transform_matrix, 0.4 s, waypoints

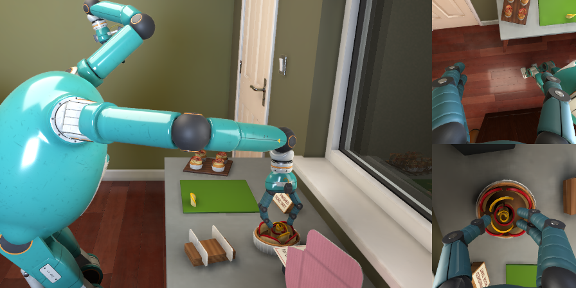R 582 -436 77, -1 -14 -99, -98 20 -2, 44, tips 0 -31 145, 12 30 147, -12 30 147. L 243 429 416, 35 -14 -93, -38 -92 0, 126, tips 0 75 145, 12 -74 147, -12 -74 147. Base. Camera 15 -1357 634, 35 89 -30, 94 -35 5
right matrix: -0.198 -0.980 -0.009 0.582 -0.971 0.197 -0.135 -0.436 0.134 -0.018 -0.991 0.077; gripper: 0.044; thumb: 0.000 -0.031 0.145; index: 0.012 0.030 0.147; middle: -0.012 0.030 0.147
left matrix: 0.857 -0.382 0.346 0.243 -0.356 -0.924 -0.140 0.429 0.373 -0.003 -0.928 0.416; gripper: 0.126; thumb: 0.000 0.075 0.145; index: 0.012 -0.074 0.147; middle: -0.012 -0.074 0.147
base: 0.000 0.000 0.000

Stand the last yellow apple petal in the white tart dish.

right matrix: -0.197 -0.980 -0.010 0.580 -0.971 0.197 -0.135 -0.434 0.135 -0.017 -0.991 0.086; gripper: 0.043
left matrix: 0.857 -0.382 0.345 0.243 -0.356 -0.924 -0.140 0.429 0.373 -0.003 -0.928 0.415
